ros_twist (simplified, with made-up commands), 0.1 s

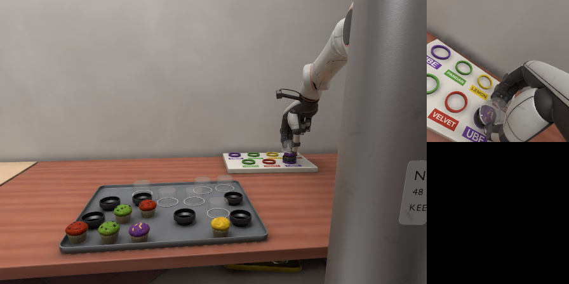R 856 -16 886, 2 0 -100, 100 7 2, 46, tips 21 32 176, 34 101 178, 9 98 178, -14 60 81, -31 59 74. Base. Camera -215 249 1143, 97 2 -22, 3 -100 0

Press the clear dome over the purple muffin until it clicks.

twist: {linear: {x: 0.004, y: 0.002, z: -0.062}, angular: {x: 0.00, y: 0.00, z: 0.00}}
gripper: {position: 0.031}
thumb: {thumb_x: 0.000, thumb_y: 0.000, thumb_z: 0.000}
index: {index_x: 0.000, index_y: 0.000, index_z: 0.000}
middle: {middle_x: 0.000, middle_y: 0.000, middle_z: 0.000}
ring: {ring_x: 0.000, ring_y: 0.000, ring_z: 0.000}
little: {little_x: 0.000, little_y: 0.000, little_z: 0.000}
cmd_vel: {linear: {x: 0.000, y: 0.000}, angular: {z: 0.00}}
